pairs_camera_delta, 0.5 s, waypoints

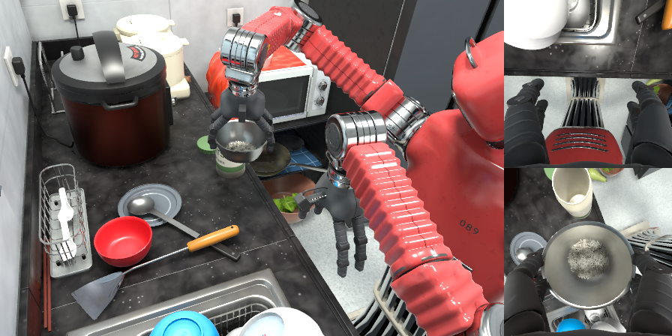R -25 -66 896, -5 64 77, 100 4 3, 111, tips 19 -66 148, 18 61 147, -18 66 147, -18 -62 147. L 148 133 746, -4 78 63, -38 -59 71, 126, tips 18 74 147, 18 -74 147, -18 -74 147, -18 74 147. Camera 721, 5 -78 -63

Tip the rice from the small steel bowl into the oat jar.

R: position x=+0 y=-4 z=-2 rotation rx=+0.0 ry=+0.0 rz=-0.1 grip=-15 thumb thumb_x=-1 thumb_y=+19 thumb_z=+3 index index_x=+0 index_y=-30 index_z=+2 middle middle_x=+1 middle_y=-22 middle_z=+4 ring ring_x=+0 ring_y=+24 ring_z=+3 | L: position x=+0 y=+0 z=+0
